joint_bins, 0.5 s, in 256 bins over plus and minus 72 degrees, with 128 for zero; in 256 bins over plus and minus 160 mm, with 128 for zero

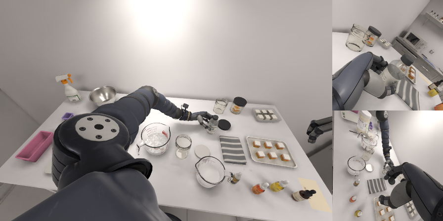R joints 100 32 -91 79 -51 72 128, 548 -60 1258, -4 4 -100, -10 99 4, 43, tips 15 18 125, 24 76 125, 6 76 125, -10 40 66, -22 39 60. L joints 61 41 -125 45 -123 -58 -70, 607 272 956, 10 -96 -26, -99 -9 -6, 43, tips 14 -17 124, 21 -75 125, 4 -76 125, -13 -74 121, -28 -73 110. Torso joints 866. Camera 101 63 1578, 43 54 -72, 79 -62 0

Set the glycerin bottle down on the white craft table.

128 128 128 128 128 128 128 114 128 128 128 128 128 128 128 128 128 128 128 128 128 128 128 125 125 128 122 128 126 130 75 128 128 128 128 128 128 128 128 128 128 128 128 128 128 128 128
